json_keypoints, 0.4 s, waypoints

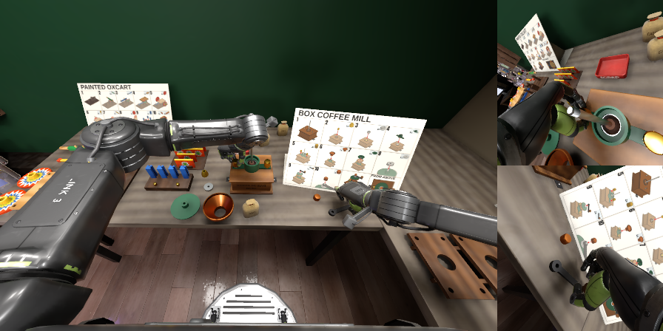R 409 -350 29, 10 -30 -95, 94 33 0, 16, tips 18 25 107, 17 68 108, 6 44 74, -10 40 66, -21 39 60. L 545 49 114, 0 0 -100, -71 -70 0, 20, tips 13 -28 124, 24 -64 125, 6 -63 125, -9 -40 61, -21 -39 54. Base. Head 0 47. Camera 103 -3 558, 69 0 -73, 0 -100 0
{"right": {"points": [396.5, -313.6, 142.8, 392.1, -355.9, 29.2, 425.9, -344.1, 29.1], "thumb": [17.5, 25.2, 106.6], "index": [17.1, 68.2, 107.9], "middle": [6.5, 43.6, 74.3], "ring": [-10.1, 40.2, 66.2], "little": [-21.4, 39.0, 59.7]}, "left": {"points": [545.4, 48.5, 234.5, 531.0, 34.7, 114.4, 559.7, 63.1, 114.5], "thumb": [13.2, -28.3, 124.0], "index": [24.0, -64.0, 124.9], "middle": [5.9, -63.3, 124.8], "ring": [-9.4, -39.7, 60.6], "little": [-21.2, -39.5, 54.3]}, "base": [0.0, 0.0, 0.000], "head": [0.004, 0.813]}

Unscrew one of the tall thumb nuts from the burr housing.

{"right": {"points": [396.8, -313.1, 143.2, 391.9, -355.1, 29.5, 426.0, -343.8, 29.5], "thumb": [17.4, 25.8, 107.0], "index": [17.1, 68.3, 108.0], "middle": [6.7, 43.8, 73.4], "ring": [-10.1, 40.2, 66.3], "little": [-21.1, 39.1, 59.7]}, "left": {"points": [545.5, 49.3, 234.0, 521.6, 52.6, 114.1, 568.1, 47.8, 113.9], "thumb": [14.1, -25.3, 124.0], "index": [24.2, -67.3, 125.1], "middle": [6.0, -67.7, 124.9], "ring": [-9.4, -39.8, 62.8], "little": [-21.2, -39.5, 55.8]}, "base": [0.3, -0.3, 0.000], "head": [-0.002, 0.811]}
